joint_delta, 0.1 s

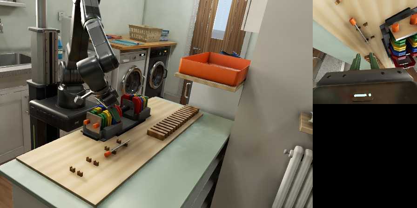R joints 31 33 84 33 69 -109, 488 -186 168, 21 46 -86, -90 43 1, 27. Torso joints 518. Base. Camera 1011 -914 573, -41 84 -35, 87 48 14

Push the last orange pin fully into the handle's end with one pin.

R538585398494603375500 B500500500
